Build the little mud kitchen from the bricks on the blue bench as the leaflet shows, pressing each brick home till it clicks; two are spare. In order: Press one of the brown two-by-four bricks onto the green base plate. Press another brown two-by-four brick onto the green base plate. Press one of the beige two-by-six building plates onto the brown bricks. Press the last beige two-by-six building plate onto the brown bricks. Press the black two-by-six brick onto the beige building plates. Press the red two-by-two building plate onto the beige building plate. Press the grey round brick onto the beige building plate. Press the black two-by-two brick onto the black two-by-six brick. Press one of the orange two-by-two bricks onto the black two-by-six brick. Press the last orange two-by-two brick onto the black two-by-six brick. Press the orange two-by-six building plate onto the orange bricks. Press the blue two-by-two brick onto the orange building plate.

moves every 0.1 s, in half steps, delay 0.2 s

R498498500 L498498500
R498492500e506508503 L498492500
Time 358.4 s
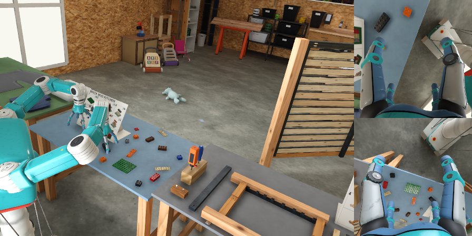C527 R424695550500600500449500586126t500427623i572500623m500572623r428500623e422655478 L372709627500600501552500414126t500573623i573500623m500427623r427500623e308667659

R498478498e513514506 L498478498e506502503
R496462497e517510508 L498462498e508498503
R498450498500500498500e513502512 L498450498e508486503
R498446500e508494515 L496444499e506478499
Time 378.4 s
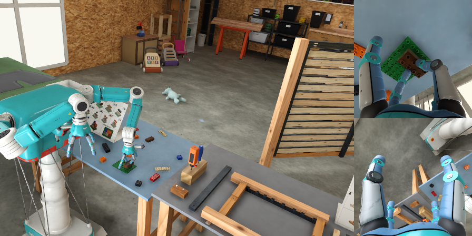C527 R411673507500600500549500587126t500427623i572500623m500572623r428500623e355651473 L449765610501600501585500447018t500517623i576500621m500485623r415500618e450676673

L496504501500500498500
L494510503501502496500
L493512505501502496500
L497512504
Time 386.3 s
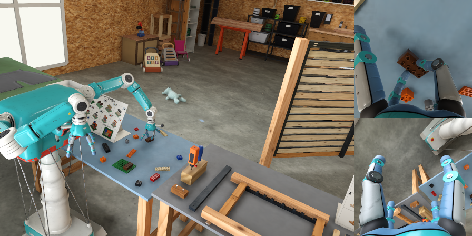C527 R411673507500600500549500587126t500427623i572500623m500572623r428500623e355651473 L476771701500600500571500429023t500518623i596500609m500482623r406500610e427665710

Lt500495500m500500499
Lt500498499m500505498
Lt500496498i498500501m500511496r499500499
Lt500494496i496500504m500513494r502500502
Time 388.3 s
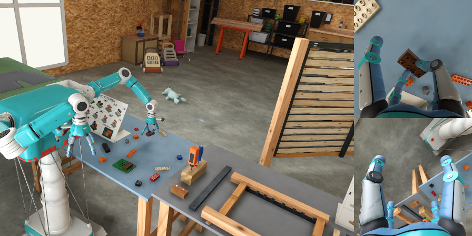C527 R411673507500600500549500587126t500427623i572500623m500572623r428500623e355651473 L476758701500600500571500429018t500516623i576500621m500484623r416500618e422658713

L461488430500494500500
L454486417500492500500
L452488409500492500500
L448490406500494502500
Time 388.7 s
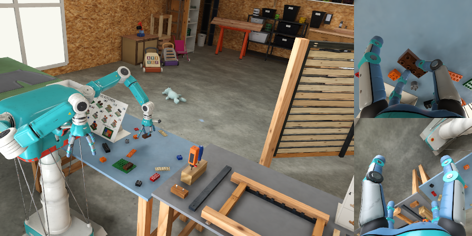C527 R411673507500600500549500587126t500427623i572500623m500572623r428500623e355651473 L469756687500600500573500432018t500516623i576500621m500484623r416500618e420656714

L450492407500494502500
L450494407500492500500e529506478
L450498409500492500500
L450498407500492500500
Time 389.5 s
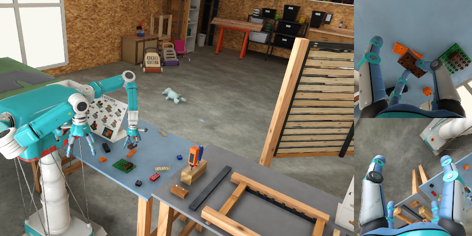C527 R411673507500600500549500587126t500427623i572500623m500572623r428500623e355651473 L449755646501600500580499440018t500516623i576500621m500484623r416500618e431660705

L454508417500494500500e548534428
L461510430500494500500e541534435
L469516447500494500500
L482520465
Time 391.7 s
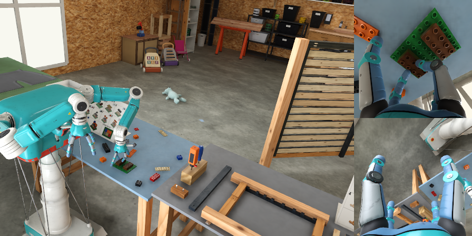C527 R411673507500600500549500587126t500427623i572500623m500572623r428500623e355651473 L435769619501600501584500446018t500516623i576500621m500484623r416500618e448678680

L497520504
L497528504
L497530506
L495528505
hold
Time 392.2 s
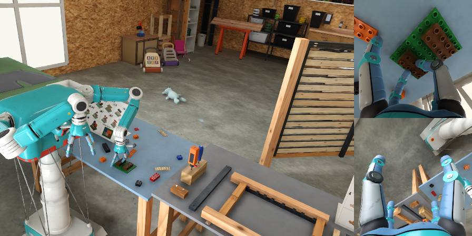C527 R411672507501600500549500587126t500427623i572500623m500572623r428500623e355651473 L435770619502600501584499446019t500516622i576500621m500484622r416500618e448679680

hold
L498514502t500492497m500513495
L500500502t500492498m500512496
L500498500t500493498m500511496
L500494500t500494498m500509497
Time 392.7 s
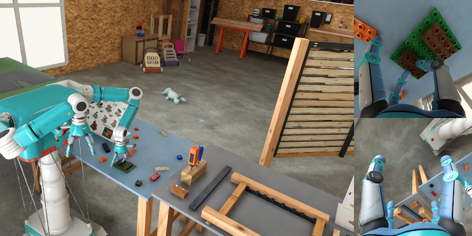C527 R411673507500600500549500587126t500427623i572500623m500572623r428500623e355651473 L435770619502600501584499446019t500516622i576500621m500484622r416500618e448680680

L498484502t500496499i503500499m500507498r498500498
L498472502t500497499i506500497m500505498r496500497e500480500
L498462500t500498499i508500496r494500496
L498462500t500504501i516500490m500495501r486500489
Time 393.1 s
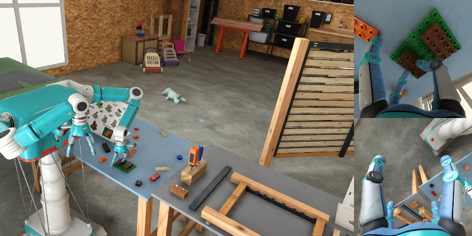C527 R411673507500600500549500587126t500427623i572500623m500572623r428500623e355651473 L435769620501600501584500446018t500516623i576500621m500485623r416500618e448679680

L498474502i515500490r488500490
Li512500491r492500493
Lt500501500
hold
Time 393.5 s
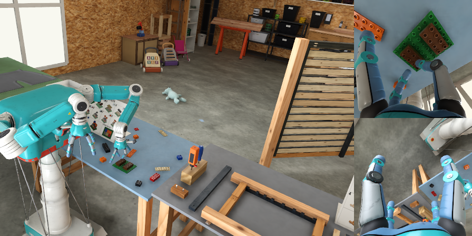C527 R411672507500600500549500587126t500427623i572500623m500572623r428500623e355651473 L435762619501600501584500446016t500516623i588500615m500486622r409500613e448674681

B500500499
B500500490
B500500476
R496498499 B500500466
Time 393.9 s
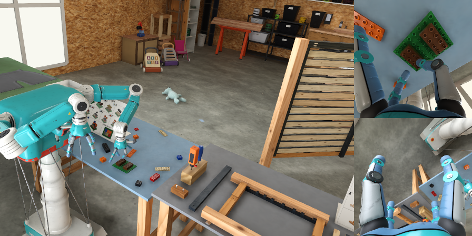C527 R411673507500600500549500587126t500427623i572500623m500572623r428500623e355651473 L435762619501600501584500446022t500518623i596500609m500482623r404500609e448674681

L498496498 B500498470
L500498500 B501497485
R502498502 B508496496
R499496504 B521496500
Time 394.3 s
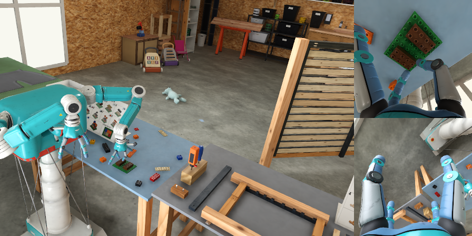C527 R404673502500600500556500583126t500427623i572500623m500572623r428500623e346651473 L437762612501600501580500440022t500518623i596500608m500482623r404500608e454674673

B534496506
L504500497502500500500 B545497513
B554498515
B559498515
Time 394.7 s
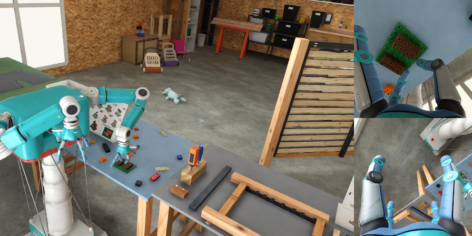C527 R408672496501600500558500581126t500427623i572500623m500572623r428500623e350651467 L444761604502600501578499437022t500518623i596500608m500482623r404500608e464674664

B560499515
B558500515
B552500515
B542501513
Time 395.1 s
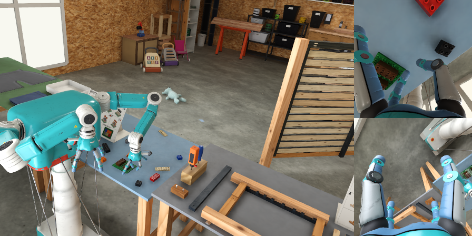C527 R429673481500600500558500581126t500427623i572500623m500572623r428500623e370651453 L465762590502600502578500437022t500518623i596500608m500482623r404500608e484674650

B530501512
B517501509
hold
hold
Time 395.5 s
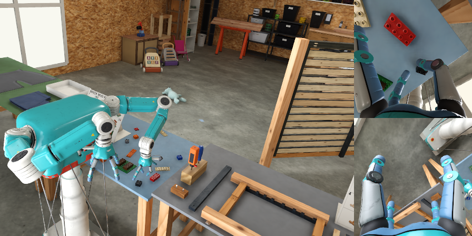C527 R445673471500600500557500582126t500427623i572500623m500572623r428500623e386651442 L479762580501600502579500438022t500518623i596500608m500482623r404500608e497674641

hold
hold
hold
hold
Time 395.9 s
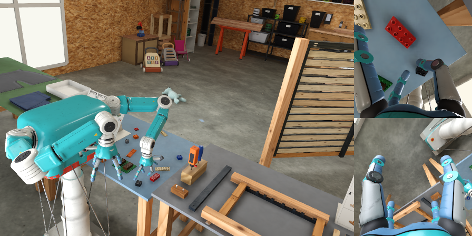C527 R447672471500600500556500583126t500427623i572500623m500572623r428500623e389651441 L480762581502600502580500439022t500518623i596500608m500482623r404500608e497674641

L499496504 B500500500
L512494514500496500500
L527492526500492500500
L543488542500486500500
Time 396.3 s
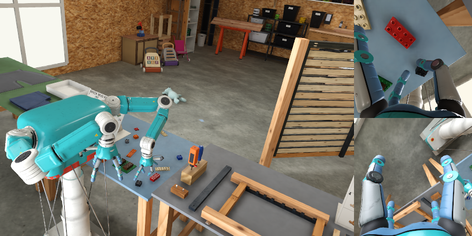C527 R447672471500600500556500583126t500427623i572500623m500572623r428500623e389651441 L480762581502600502580500439022t500518623i596500608m500482623r404500608e497674642

L555484554498482500500
L566482565498480500500
L571482572500480500500
L569484576500478500500
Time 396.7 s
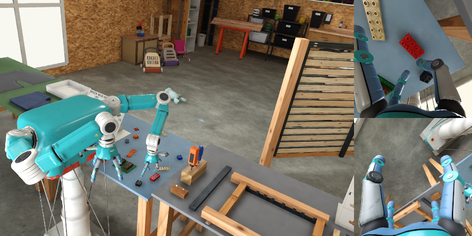C527 R447673471500600500556500583126t500427623i572500623m500572623r428500623e389651441 L487760588501600502584500446022t500518623i596500608m500482623r404500608e494669651

L566484579500478498500
L564484583500478498500
L559486585498478500500
L555488588498478500500
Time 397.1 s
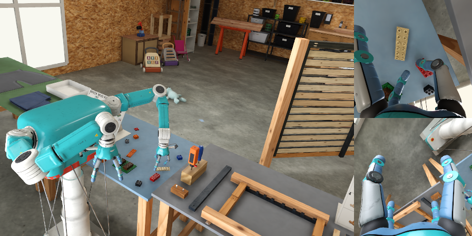C527 R447673471500600500556500583126t500427623i572500623m500572623r428500623e389651441 L504757606501600502592500462022t500518623i596500608m500482623r404500608e486663663

L550488591500478500500
L544490595500478500500
L540492596500478500500
L533492599500478498500
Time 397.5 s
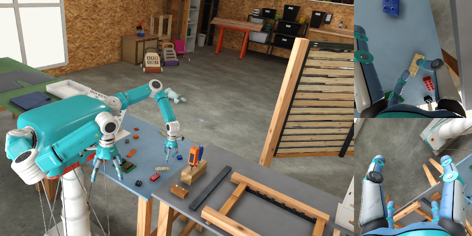C527 R447673471500600500556500583126t500427623i572500623m500572623r428500623e389651441 L516754625501600501597500478022t500518623i596500608m500482623r404500608e479659671

L525494602500478498500
L519494603500478500500
L512496605500478500500
L504496605500478500500
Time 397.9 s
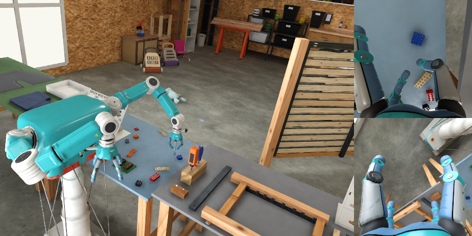C527 R447673471500600500556500583126t500427623i572500623m500572623r428500623e389651441 L523753647501600501600499494022t500518623i596500608m500482623r404500608e473656676

L498498607500478500500
L490498604500478500500
L484500603498478498500
L478502604500478498500
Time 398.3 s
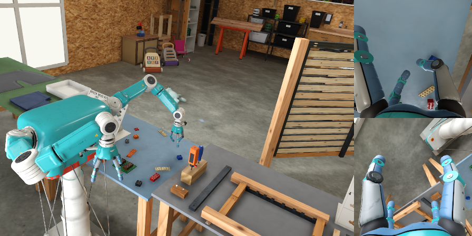C527 R447673471500600500556500583126t500427623i572500623m500572623r428500623e389651441 L525753670500600501599500511022t500518623i596500608m500482623r404500608e468654679

L472502603500478500500
L467502600500478500500
L463504598500478500500
L459506597500478500500
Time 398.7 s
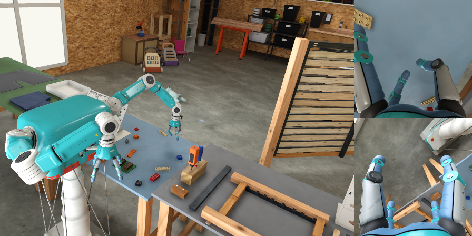C527 R447672471500600500556500583126t500427623i572500623m500572623r428500623e389651441 L520754692500600500596500528022t500518623i596500608m500482623r404500608e465653681

L455508595500478500500
L452508590500478500500
L450508586500478500500
L456514571498482500500
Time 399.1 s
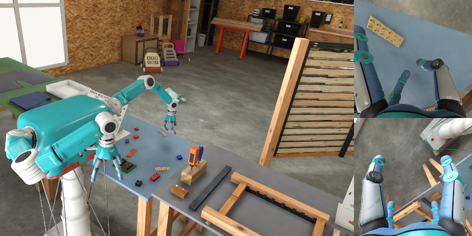C527 R447672471500600500556500583126t500427623i572500623m500572623r428500623e389651441 L512755711500600500591500541022t500518623i596500608m500482623r404500608e465655682

L467520554500486500500e516538498
L479526534500492500500
L494526515
L495518509
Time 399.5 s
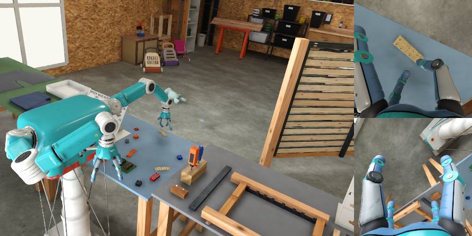C527 R447672471500600500556500583126t500427623i572500623m500572623r428500623e389651441 L501759729500600500583501555022t500518623i596500608m500482623r404500608e467662683

hold
L498498500
hold
L500500500
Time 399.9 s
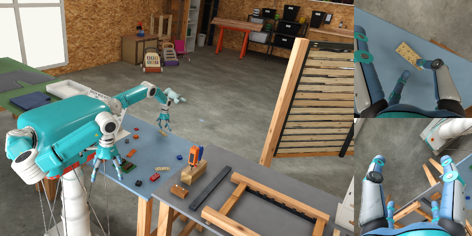C527 R447672471500600500556500583126t500427623i572500623m500572623r428500623e389651441 L500763731500600499583500556022t500518623i596500608m500482623r404500608e468667682

L498512498
L497524496
L495530495
L496530497502502500500
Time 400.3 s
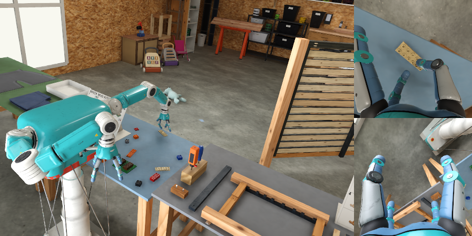C527 R447672471500600500556500583126t500427623i572500623m500572623r428500623e389651441 L500764731500600499583500556022t500518623i596500608m500482623r404500608e469667682

L498530498
L498528500
L500522500
L498516500
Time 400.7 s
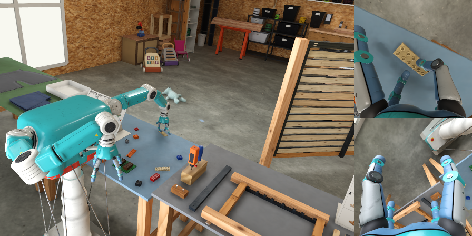C527 R447672471500600500556500583126t500427623i572500623m500572623r428500623e389651441 L499771730500600500583500555022t500518623i596500608m500482623r404500608e470672682

hold
hold
hold
Lt500496500m500505500
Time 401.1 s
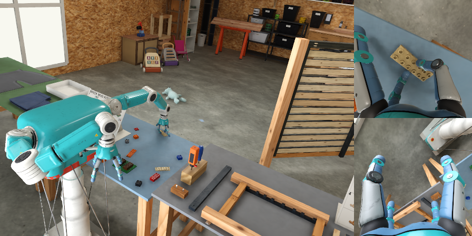C527 R447673471500600500556500583126t500427623i572500623m500572623r428500623e389651441 L499774730500600500583500555022t500517623i596500608m500482623r404500608e470676682

L498502500
Lt500496500m500505500
L496502499498500500500t500501500m500506499
L498504500t500497499m500505498
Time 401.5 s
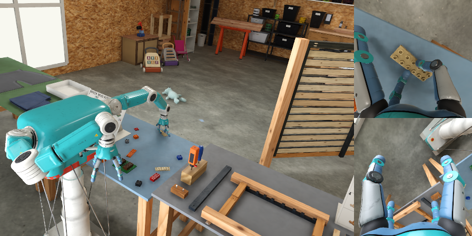C527 R447673471500600500556500583126t500427623i572500623m500572623r428500623e389651441 L500774730500600500583500555019t500516623i596500608m500484624r404500608e470675682

L498504500t500493497i497500503m500510495r503500503
Lt500489495i495500504m500514492r505500504
Li495500504m500515492r505500504
L498500500i495500504r505500504
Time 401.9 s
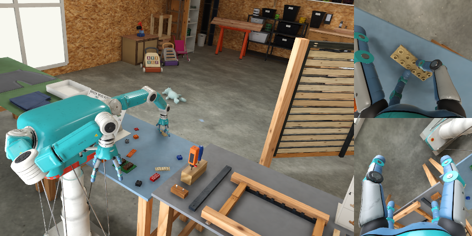C527 R447673471500600500556500583126t500427623i572500623m500572623r428500623e389651441 L499774730501600500583500555018t500516624i595500609m500485624r405500609e470676682

L498494500i495500504r505500504
L498484500i495500504r505500504
L498470502i494500504r506500504
L498460502i494500504r506500504
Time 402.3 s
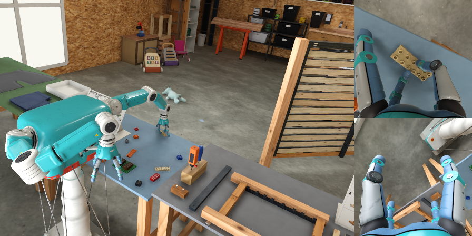C527 R447673471500600500556500583126t500427623i572500623m500572623r428500623e389651441 L499774730500600500583500555018t500516623i589500614m500485624r411500614e470675682

L500454500i494500504r506500504
L500456500i494500503r506500503
L498464500
L498476500
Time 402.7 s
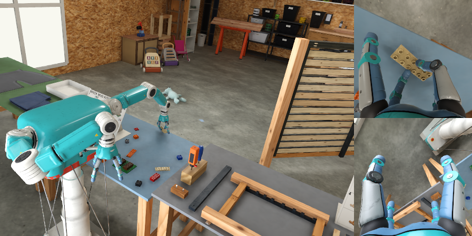C527 R447672471500600500556500583126t500427623i572500623m500572623r428500623e389651442 L499765730500600500583500555018t500516623i583500619m500485624r417500619e468668682

Li496500502r503500501
L500496500i496500502r504500502
hold
hold
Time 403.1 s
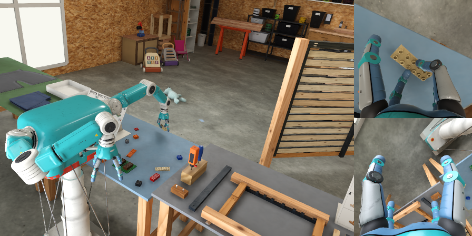C527 R447672471500600500556500583126t500427623i572500623m500572623r428500623e389651442 L499761730500600500583500555018t500516623i578500621m500485624r422500621e467663683

B498500500
B490500500
B480500500
B470500501
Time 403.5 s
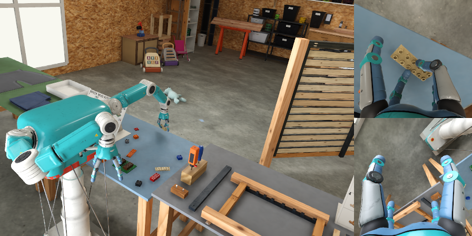C527 R447673471500600500556500583126t500427623i572500623m500572623r428500623e389651442 L499761730500600500583500555018t500516623i575500622m500485624r425500622e467663683

B460500501
B451500502
B445500503
B439500503
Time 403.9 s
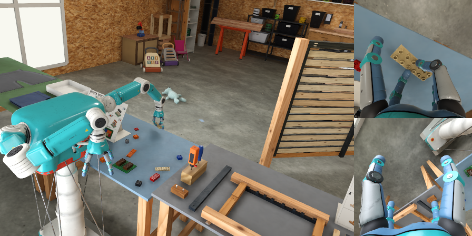C527 R435673480500600500556500583126t500427623i572500623m500572623r428500623e378651449 L486761739500600500583500555018t500516623i575500622m500485624r425500622e456663690

B435500504
B433499504
B433499504
B435500502
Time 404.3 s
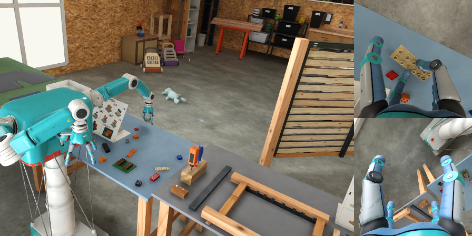C527 R416673493500600500556500583126t500427623i572500623m500572623r428500623e357651463 L467761752500600500583500556018t500516623i575500622m500485624r425500622e434663705

B439500501
B444500502
B451500502
B460500502
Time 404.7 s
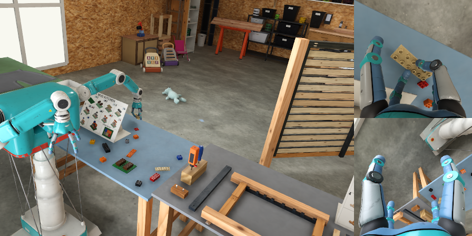C527 R390672511500600500555500583126t500427623i572500623m500572623r428500623e335651479 L439761770500600500583500556018t500516623i575500622m500485624r425500622e410663721

B470500502
L502498498 B480500502
hold
hold
